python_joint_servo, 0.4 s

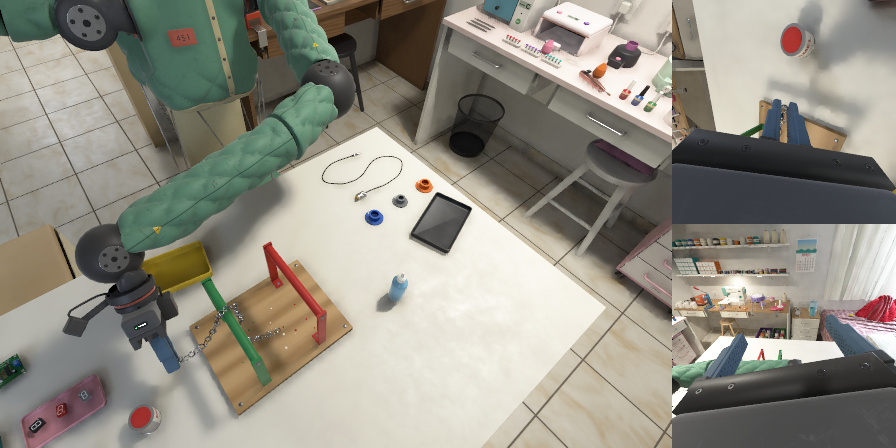R joints 10 107 28 137 58 -43 -123, 595 -338 1371, 97 23 -7, 24 -95 21, 110. L joints 89 -7 -92 67 54 -78 168, 912 -332 887, 59 0 -81, -81 0 -59, 10. Torso joints 544. Camera 1198 -200 1523, -50 32 -80, 50 86 3
right.servo_j([0.167, 1.868, 0.492, 2.389, 1.013, -0.747, -2.154])
right.gripper.move(0.110)
left.servo_j([1.553, -0.118, -1.607, 1.162, 0.948, -1.361, 2.935])
left.gripper.move(0.010)
torso.move(0.544)

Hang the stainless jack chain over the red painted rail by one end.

right.servo_j([0.168, 1.868, 0.492, 2.387, 1.015, -0.746, -2.155])
left.servo_j([1.515, -0.083, -1.646, 1.204, 0.917, -1.331, 2.969])
left.gripper.move(0.000)
torso.move(0.542)
